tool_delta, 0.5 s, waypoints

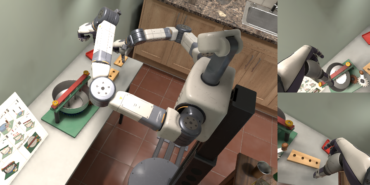R 41 984 1148, 0 100 -1, -84 0 55, 55, tips 15 -1 126, 15 94 125, 6 44 74, -10 40 66, -21 39 60. L -107 776 980, -1 100 0, 85 0 -53, 54, tips 15 3 125, 15 -89 125, 6 -44 74, -10 -40 66, -21 -39 60. Base. Camera 1227, 13 74 66, 99 -17 0

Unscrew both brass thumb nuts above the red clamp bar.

R593542513499499545477t500515498i500484500m500500500r500500500l500500500 L414493589500501543478t500483500i500512500m500500500r500500500l501500500 B500500500
